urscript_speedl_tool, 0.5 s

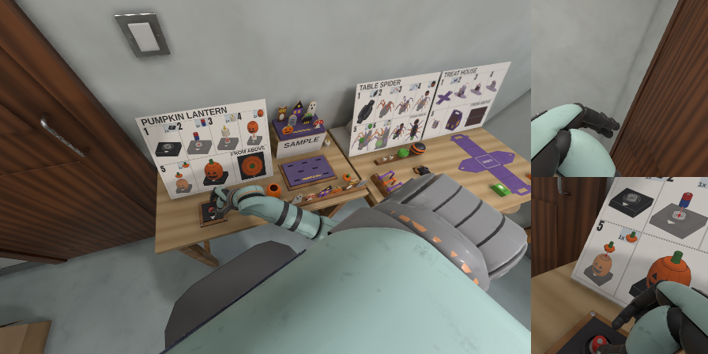R -163 577 251, -50 84 -21, -43 -3 90, 11, tips 13 23 104, 13 57 105, 5 37 58. L -437 14 22, -42 39 82, 89 0 46, 81, tips 13 10 103, 18 -89 104, 3 -89 105. Base. Head -32 54. Camera 630, 3 84 54, 100 -3 0

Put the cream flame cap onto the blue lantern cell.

speedl(in_tool([0.000, -0.001, -0.009, 0.00, 0.00, 0.00]), a=5) # right
rq_move(195) # right
set_thumb([0.000, -0.008, 0.002]) # right
set_index([0.000, 0.012, 0.002]) # right
set_middle([0.000, -0.001, 0.014]) # right
speedl(in_tool([0.000, 0.000, 0.000, 0.00, 0.00, 0.00]), a=5) # left
rq_move(0) # left
set_thumb([0.000, 0.000, 0.000]) # left
set_index([0.000, 0.000, 0.000]) # left
set_middle([0.000, 0.000, 0.000]) # left
set_base([0.000, 0.000, 0.000])
set_head([0.00, 0.00])
